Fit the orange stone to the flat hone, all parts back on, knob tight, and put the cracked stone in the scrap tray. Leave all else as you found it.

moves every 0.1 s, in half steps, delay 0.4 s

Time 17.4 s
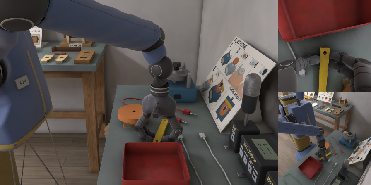C523 R515634458500600500404500527022t500477658i515521660m485521660e441510388

R516434579502546479500e500476522
R516438584509554469500e494486510
R515442582514556461500e492488502
R514448580519558459500e495494498
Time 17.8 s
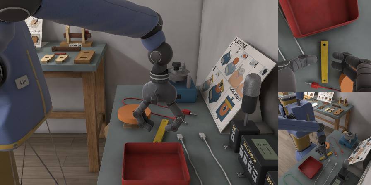C523 R517622462502600500407502536045t500465660i515533661m485533661e439504390

R516454579526556460500e497498499
R517458581535556464500e503504501
R517460581541556470500e511504508
R518462583544558480500
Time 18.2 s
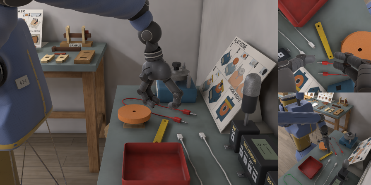C523 R521609479523597501429517569051t500463661i515536662m485536662e438499394

R519466585546560490500
R520468588547560503500e537504542
R522470587542558517500e542502552
R522474587535556529500e552500570
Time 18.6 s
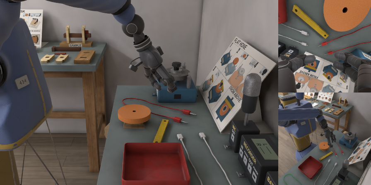C523 R525599496549587507469510595051t500463661i515536662m485536662e439497397

R525478588529556539500e559502589
R526482590520556544500e564504611
R525488588510554546500e566508630
R524490587502548544500e561508642
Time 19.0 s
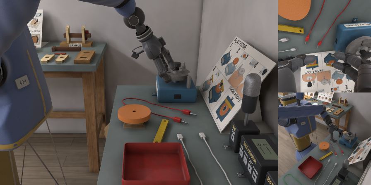C523 R530592514552585511514479597051t500463661i515536662m485536662e447497408

R524492582498544539500e553510648
R521500581496542531500e534504651
R521510586496538522500e512490656
R518520574496530513500e498486633
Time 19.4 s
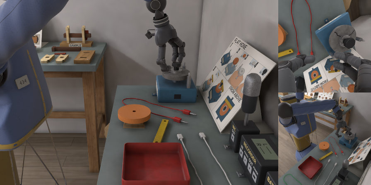C523 R536589533526596508560477577051t500463661i515536662m485536662e461497433

R510532546496518506500e499494581
R505540518500508500500e505504527
R499536503501504497500
R497524499
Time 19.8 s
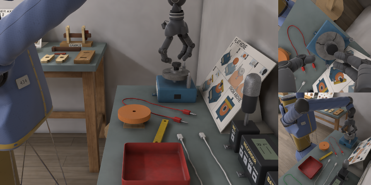C523 R541590551502600502584497554051t500463661i515536662m485536662e467496466

R497510499
hold
hold
hold
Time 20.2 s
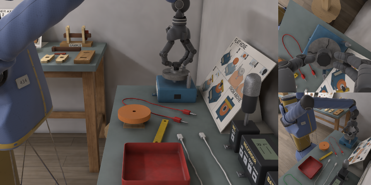C523 R542597557499600500589501546051t500463661i515536662m485536662e467496476

hold
hold
hold
hold
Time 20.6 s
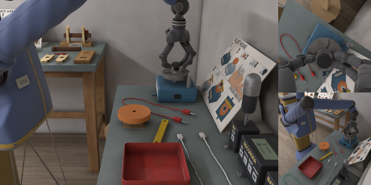C523 R542599557500600500589500546051t500463661i515536662m485536662e468496475

hold
R500498500t500506498i500495498m500495498
R499496498
hold
Ri500495499m500494499
R498498501t500507499i500495500m500495500
Rt500502499i500495500m500495500
Rt500500499i500495500m500495500
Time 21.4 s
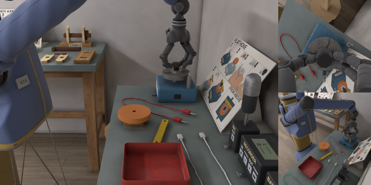C523 R542599556500600500589500546042t500467659i515532660m485532660e468496475

Ri500495500m500495500
Ri500501500m500499500
R496498502500492500500t500506498i500497498m500497498
R496498502500456500500t500513495i500492496m500493496
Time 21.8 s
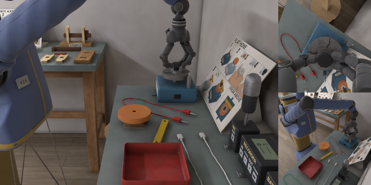C523 R542599556500600500589500546035t500470659i515527660m485527660e468496475

R498498501500416500500t500514495i500490496m500491496e481476521
R499496503500396500500t500511496m500492497
R499496503500394500500t500512495i500490496m500491496e473468527
R499498503500390500500t500514494i500488495m500489495
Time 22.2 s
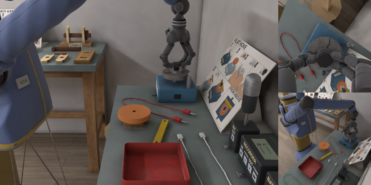C523 R542599556500600500586500551033t500470658i515526660m485525660e468496475

R499498503500390500500
R499496503500388500500e469472532
R498498501500386500500
R498498501500386500500e466472535
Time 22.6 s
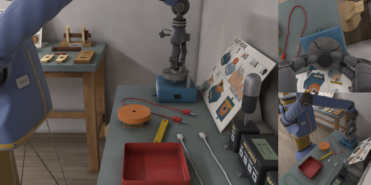C523 R542599556500600500526500596031t500471658i515525659m485524659e462490479

R498498501502386499500
R498498501502384499500
R498498501500384500500e469480541
R498498501500394500500
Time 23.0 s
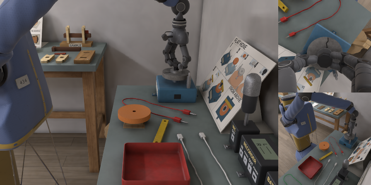C523 R542599556499600500445500584031t500472658i515525659m485524659e455483486

R498498501500406500500
R500498500502414499500
R500498500502418499500e497500511
R499498498500418500500e506504499
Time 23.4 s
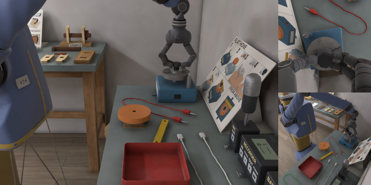C523 R542599556500600499401500513031t500472658i515525659m485524659e447477494

R499498498500418500500e508506498
R500498500500418500500e508506498
R500498500500420500500e506506499
R500498500501418502500e508506498
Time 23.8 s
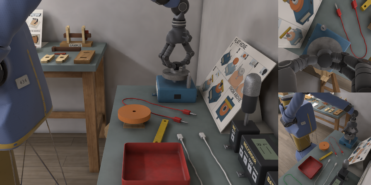C523 R542598556500600500413500451031t500472658i515525659m485524659e443474499

R500498500501420502500e509506495
R502496499500418500500e511506495
R502496499500418500500e506504499
R502494499500420500500e504504500
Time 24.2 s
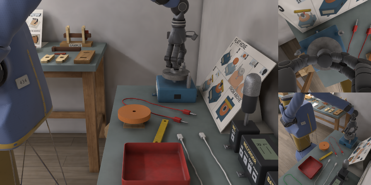C523 R542598556500600500458500409031t500472658i515525659m485524659e443474499

R502494499500420500500e507506496
R502494499500418500500e504504500
R502492499500420500500e505504502
R503492501500422500500e508506498
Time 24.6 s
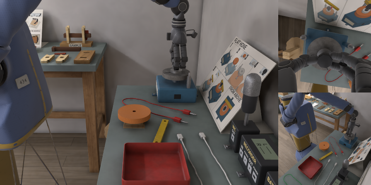C523 R542598556500600500519500402031t500472658i515525659m485524659e443474498

R503492501500446500500e511508495
R501492502500478500500
hold
hold
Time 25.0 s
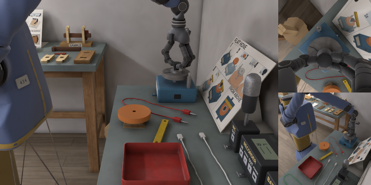C523 R542598556500600500572500431031t500471658i515525659m485524659e443474498

hold
R503494501t500508496i500493497m500493497
R503496501t500501500i500499500m500499500e512510494
R501498502t500499500i500501500m500501500e517512489
R501500502500510500500t500498500i500503500m500503500e519512488
R501500502500548500500t500497500i500504500m500504500e526518480
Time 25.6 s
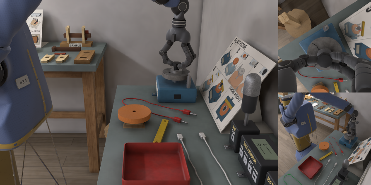C523 R542598556500600500583500444031t500471658i515525659m485524659e443474497

R499500503499590498500t500494501i500507500m500508500
R498498501500610500500t500494501i500507500m500508500
R496496502500612500500t500496501
R498496501498612501500t500499500m500503501
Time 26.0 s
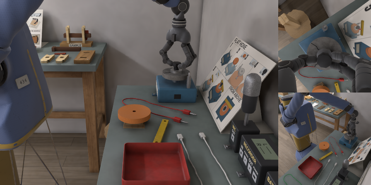C523 R542598556500600500579500439036t500468658i515527660m485526659e445475495

R496498502498612501500
R497498504500612500500t500501499
R496498502500610500500
R498498501498610501500
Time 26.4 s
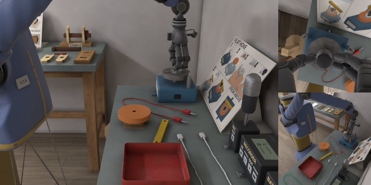C523 R542598556500600501510501401049t500463659i515534660m485534660e452480487

R498498501498606501500
R497498504498596501500e525528492
R497498504498588501500e517520498
R497498504497586499500
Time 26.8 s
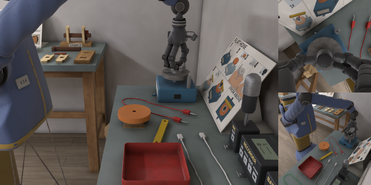C523 R542598556500600501432501427049t500463659i515534660m485535661e460487480

R498500501499592498500
R498498501500598500500
R498498501501602502500e525534492
R497498504500600500500
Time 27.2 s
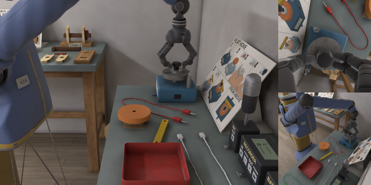C523 R542598556500600500401500489048t500464659i515534660m485535661e465493477

R496498502498602501500
R498498501498602501500
R498498501500600500500e521530496
R496498502500598500500
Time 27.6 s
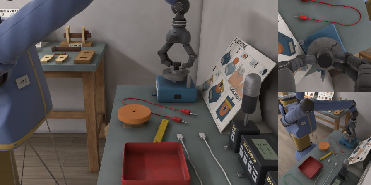C523 R542598556500600500420500560048t500464659i515534660m485534661e470500473

R496498502500598500500e515524499
R499498503498596501500e509516504
R499498503498592501500e504506507
R497498504500594500500e503504505
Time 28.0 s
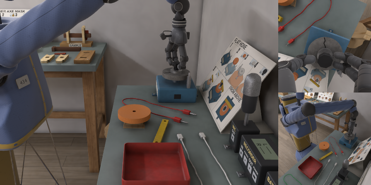C523 R542598556500600500482500598048t500464659i515534660m485534661e474506471

R498498501499594498500e503504501
R498498501499592498500e504504503
R498498501500594500500e504504503
R498498501500584500500e504506503
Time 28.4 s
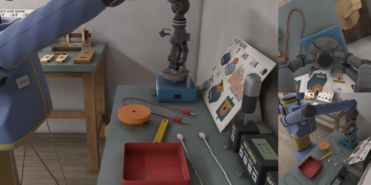C523 R542598556500600500552500586048t500464659i515534660m485534661e476509470

R499498503500550500500
R497498504
R496498502500502500500
hold
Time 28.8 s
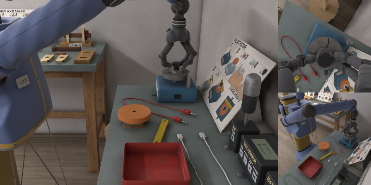C523 R542598556500600500595500532048t500464659i515534660m485534661e476509470

hold
R499498503t500505500i500495500m500495499e495492507
R499498503500498500500e491486509
hold
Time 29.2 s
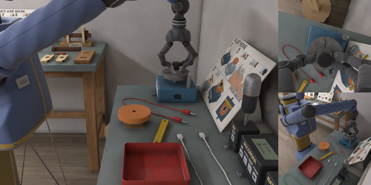C523 R542598556500600500598500518048t500464659i515534660m485534661e476509470

R498498501500500500500t500506500i500495500m500495500
Ri500495500m500495500
Rt500499500
Ri500499500m500495500
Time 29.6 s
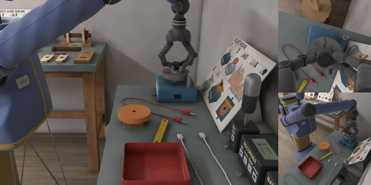C523 R542598556500600500598500519041t500467659i515530660m485531660e475507471

R499498503500494500500i500501500m500495500
R497498504500460500500i500501500
R496496502500422500500t500507498i500495499m500497499e488480511
R496494502500404500500t500513495i500490496m500493496
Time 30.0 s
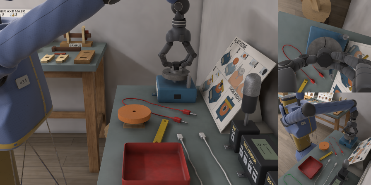C523 R542598556500600500598500519035t500469659i515527660m485526660e475507471

R496494505500398500500t500517492i500486494m500489494
R497494504500396500500t500515493e479472515
R496492505502398499500t500515493i500485494m500487494
R496490505501398497500t500515494e474466520
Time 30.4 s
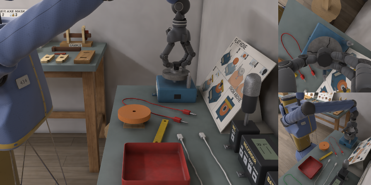C523 R542598556499600500584500554033t500470658i515527660m485523660e474504471

R496492505499394498500e472464525
R495492503500394500500e472466525
R495492503500394500500e473468523
R494492501502392499500e472468524
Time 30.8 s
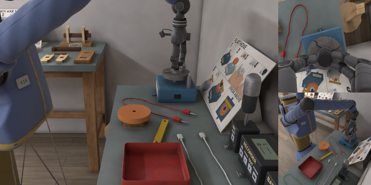C523 R543598556500600500523500597030t500472658i515526660m485523659e469498474

R496492500502390499500
R496492500502388499500
R496492500502388499500
R496494497500388500500e467470532
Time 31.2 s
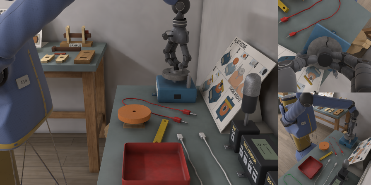C523 R543598556499600500455500589030t500472658i515526660m485523660e463490479

R496494497500386500500
R498494496502388499500
R500494496502388499500
R500494496502392499500
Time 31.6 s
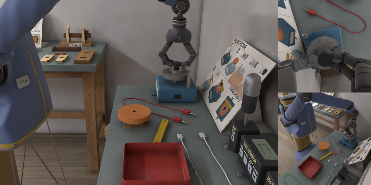C523 R542598557499600500401500516030t500472658i515526660m485523660e456483485

R501494497500402500500e473486536
R503494496500412500500
R503494496501420502500e489496519
R504494498501420502500e503502505
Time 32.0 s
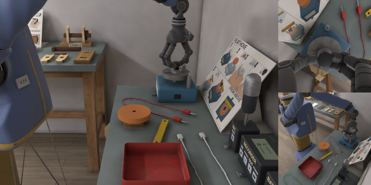C523 R542598557500600500416500445030t500472658i515526660m485523660e448477492

R504494498500420500500e504504500
R504494498500420500500e505504497
R504494500501420502500e506506499
R504494500501420502500e507506501
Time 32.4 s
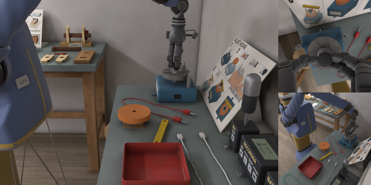C523 R541598557500600500477499403030t500472658i515526660m485523660e443474498

R504494500500420500500e506506499
R505494502500420500500e506504504
R504494503500422500500e508506503
R504494503500450500500
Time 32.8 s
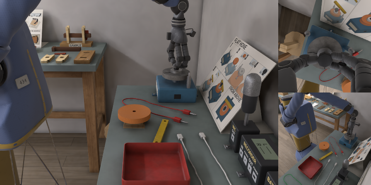C523 R541598556500600500536500407030t500471658i515526660m485523660e443474498

hold
hold
hold
hold
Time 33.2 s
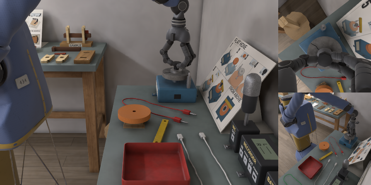C523 R542598556500600500581500441030t500471658i515525660m485522660e443474498

R503496505t500509497i500492497m500493497e513510498
R503498505t500501500i500499500m500499500e517512494
R502500504t500499500i500501500m500501500e517512494
R502502504497508499500t500498500i500503500m500503500e517514494
R503502505497546499500t500497500i500504500m500504500
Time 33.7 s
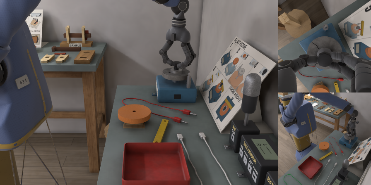C523 R542597556500600500583500444030t500471659i515525660m485522660e443474498

R500502504500590500500t500494501i500508500m500510500
R499500503500610500500t500493502i500507500m500512500
R496498502500614500500t500496501
R496496502500612500500t500500499m500504500
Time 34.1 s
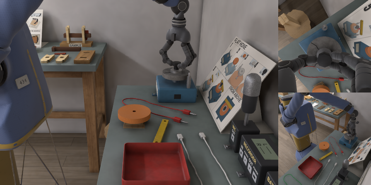C523 R542598556500600500582500442034t500468659i515526660m485524660e445475495

R496496502500612500500
R498498501498612501500m500499500
R496498502498612501500m500499500
R497498504498608501500e532534484
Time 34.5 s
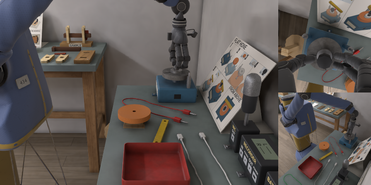C523 R542598556500600500510500400051t500462660i515534661m485536660e452480487

R499498503500606500500
R496498502497598499500e525528492
R496500502498588501500e517522498
R497496504500586500500
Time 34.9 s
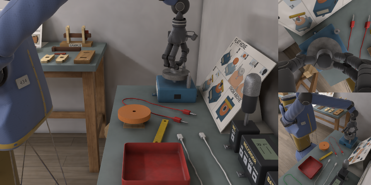C523 R542598556500600501432500426049t500463659i515535661m485535660e460487480

R499498503500592500500
R498498501498598501500
R498500501498600501500
R497498504500602500500e523532493
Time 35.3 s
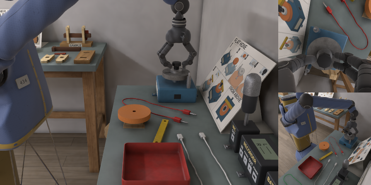C523 R542598556500600500401500490049t500463659i515535661m485535660e465492477

R496498502500600500500
R498496501498600501500
R498498501498600501500
R499500503500598500500e519528497
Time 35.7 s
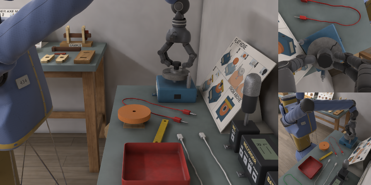C523 R542598556500600500420500560049t500463659i515535661m485535660e470500473

R496500502500598500500
R496496502500596500500e510514502
R499498503498594501500e504506507
R499498503498594501500e502502508
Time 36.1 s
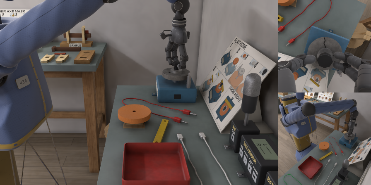C523 R542598556500600500482500598049t500463659i515535661m485535660e474506471

R497498504499592498500e502504504
R498498501499594498500e503504501
R498498501500594500500e503504501
R498498501500584500500e504504503
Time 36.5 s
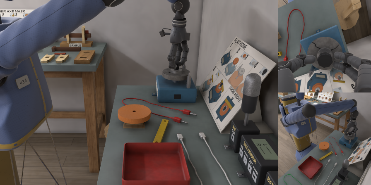C523 R542598556500600500551500586049t500463659i515535661m485535660e476508470

R496498502500550500500
hold
hold
Rt500501500m500499500
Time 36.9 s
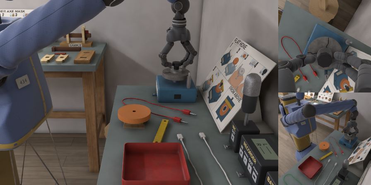C523 R542598556500600500595500532049t500463659i515535661m485535660e476508470

R499498503t500505500i500495500m500495500e496494509
Re492488511
Rm500495500
Rt500506500i500494500m500495500
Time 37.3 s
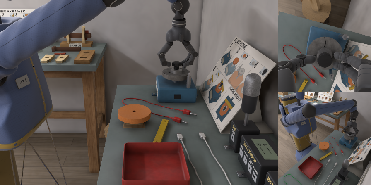C523 R542598556500600500598500518049t500463659i515535661m485535660e476509470

Ri500494500m500495500
Rt500500499m500495500
Ri500499500m500495500
R498498501500494500500t500499499i500499499m500499499
